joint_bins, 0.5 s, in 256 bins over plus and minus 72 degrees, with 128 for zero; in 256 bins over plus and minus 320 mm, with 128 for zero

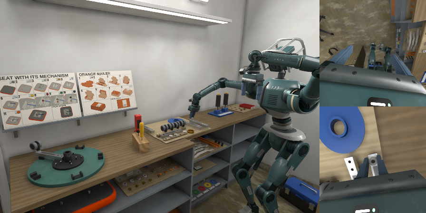R joints 98 75 -121 88 77 -65 85, 443 -533 849, 10 -24 -97, -92 -40 0, 24. L joints 143 39 -119 92 129 -97 45, 429 214 1202, 0 0 -100, 0 -100 0, 110. Torso joints 388. Base. Camera 1171 1122 1408, -23 -94 -25, -97 24 1

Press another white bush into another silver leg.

121 125 127 124 129 134 128 0 128 127 128 127 128 128 128 255 128 128 128 128
